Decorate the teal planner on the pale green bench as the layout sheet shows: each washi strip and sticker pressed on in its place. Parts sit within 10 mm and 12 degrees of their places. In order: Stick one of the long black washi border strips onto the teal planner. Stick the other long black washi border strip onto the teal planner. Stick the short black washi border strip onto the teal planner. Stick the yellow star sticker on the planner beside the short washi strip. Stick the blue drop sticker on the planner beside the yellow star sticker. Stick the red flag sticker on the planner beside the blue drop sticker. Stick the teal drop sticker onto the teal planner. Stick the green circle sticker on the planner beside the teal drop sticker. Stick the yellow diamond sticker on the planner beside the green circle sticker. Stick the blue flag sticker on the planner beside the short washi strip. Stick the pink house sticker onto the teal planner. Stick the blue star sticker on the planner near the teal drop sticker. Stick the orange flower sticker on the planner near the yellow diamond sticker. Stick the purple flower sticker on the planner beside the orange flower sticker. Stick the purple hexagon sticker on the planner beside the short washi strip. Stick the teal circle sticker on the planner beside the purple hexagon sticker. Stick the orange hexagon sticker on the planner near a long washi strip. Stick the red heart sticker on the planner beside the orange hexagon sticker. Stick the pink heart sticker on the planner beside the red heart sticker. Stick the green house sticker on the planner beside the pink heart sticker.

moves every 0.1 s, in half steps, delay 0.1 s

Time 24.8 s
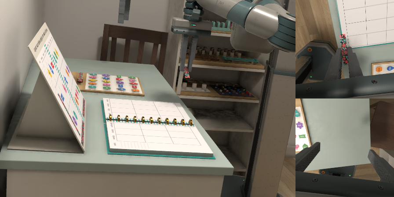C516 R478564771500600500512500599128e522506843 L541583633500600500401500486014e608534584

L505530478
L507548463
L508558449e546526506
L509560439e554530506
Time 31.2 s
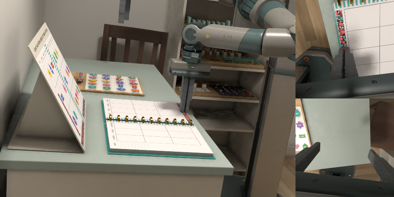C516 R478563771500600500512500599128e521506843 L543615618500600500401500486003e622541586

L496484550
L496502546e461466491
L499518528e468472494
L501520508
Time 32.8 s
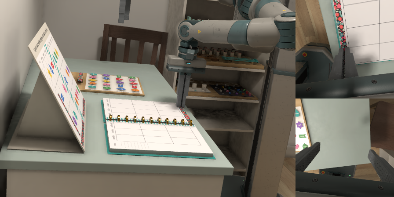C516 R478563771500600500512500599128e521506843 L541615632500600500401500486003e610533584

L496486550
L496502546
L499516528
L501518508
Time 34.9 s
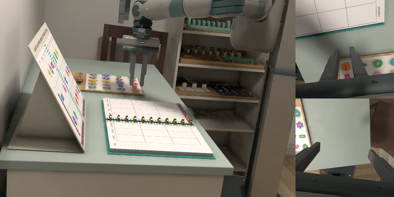C516 R478563771500600500512500599128e522505843 L498605652501600500401501488026e558516596

L376498541
L374496539500502502500
L374496541
L376496541
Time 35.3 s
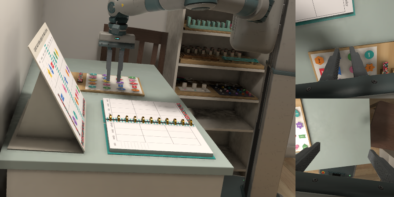C516 R478564771500600500512500599128e522506843 L476605659501600500401501488026e540514609

L376498541e408508596
L376498541e411512602
L376498539e414516610
L376500539e417526621
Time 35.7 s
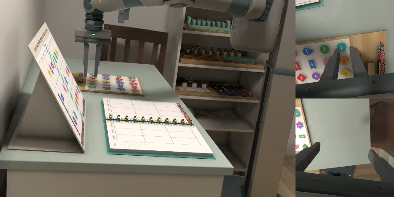C516 R478563771500600500512500599128e522505843 L454605666501600500401501489026e525514624

L381502538498502504500e422530630
L399508532
L424514525
L458512513
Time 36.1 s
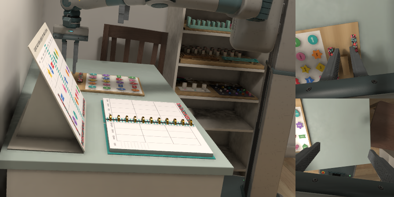C516 R478564771500600500512500599128e522505843 L433606672501600500401501489026e511519645

L483506506500500502500
L498500500
hold
hold
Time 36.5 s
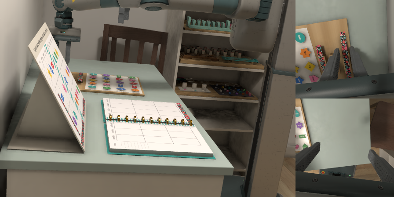C516 R478564771500600500512500599128e522505843 L427607674500600500401500490026e508522652

L504510498
L504522498
L504532498
L504534500
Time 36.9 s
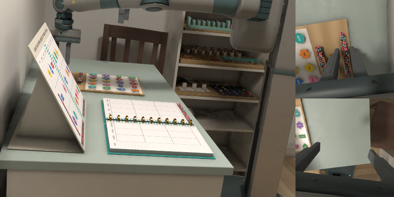C516 R478564771500600500512500599128e522505843 L427609674500600500401500490026e508523652

L504526502
L504514502
L504506502
hold
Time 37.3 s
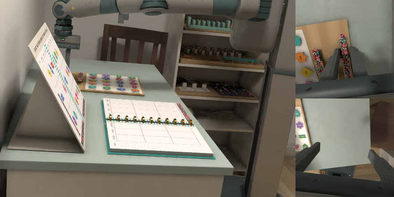C516 R478564771500600500512500599128e522505843 L427615674500600500401500490026e508526653

hold
L504496500500500500474
hold
hold
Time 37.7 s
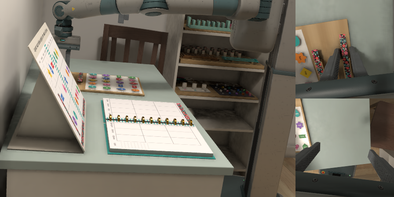C516 R478564771500600500512500599128e522505843 L427615674500600500401500490018e508526653

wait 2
L504494500
L504490502
L504484502
L504476502
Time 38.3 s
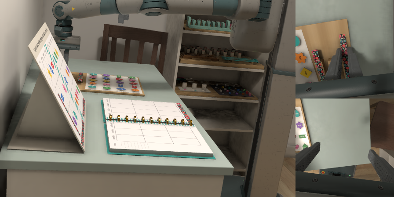C516 R478564771500600500512500599128e522505843 L427615674500600500401500490014e508526653

L504458500
L502434500
L502404502e500452504
L504380502e502440504
